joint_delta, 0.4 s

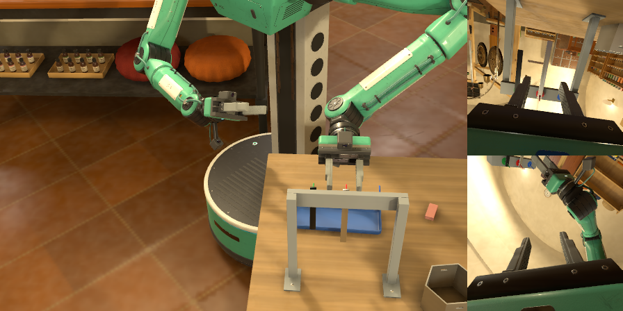R joints 39 -3 -74 84 -14 27 20, 406 335 179, -12 91 39, -83 12 -55, 50. L joints 74 102 -111 125 154 66 122, 449 648 154, 77 62 -14, -63 78 0, 49. Torso joints 615. Camera 1165 1168 986, -49 -59 -64, -73 68 -8

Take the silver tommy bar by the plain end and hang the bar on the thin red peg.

L505516503524503504486500
